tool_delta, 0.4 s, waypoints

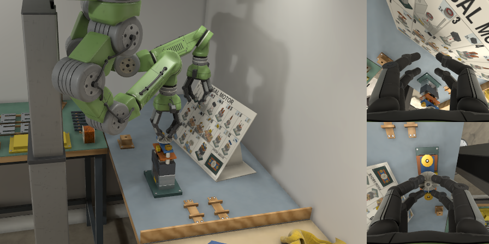R -18 688 1407, -1 100 -1, -96 -1 -29, 12, tips 19 -14 147, 18 15 146, -18 14 147, -18 -15 146. L 98 663 1687, 0 100 0, 90 0 -45, 30, tips 19 23 147, 18 -23 147, -18 -23 147, -18 23 147. Base. Camera 1703, 3 42 91, 100 -7 0

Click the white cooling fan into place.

R500500508500500500499t500500501i500499500m500499500r500502500 L500500500500500500499i500500500m500500500r500500500
